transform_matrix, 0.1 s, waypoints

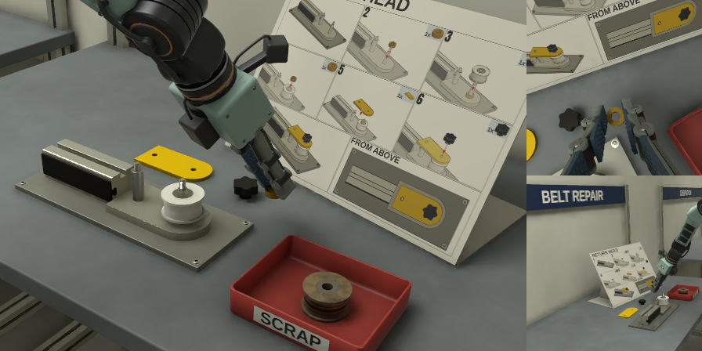R 563 -132 75, 54 -13 -83, -24 -97 0, 22. Camera -69 -547 504, 72 49 -49, 58 -81 5
matrix: 0.809 -0.236 0.538 0.563 -0.198 -0.972 -0.127 -0.132 0.553 -0.004 -0.833 0.075; gripper: 0.022

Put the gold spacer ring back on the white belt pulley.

matrix: 0.822 -0.173 0.542 0.514 -0.149 -0.985 -0.089 -0.084 0.550 -0.008 -0.835 0.107; gripper: 0.000
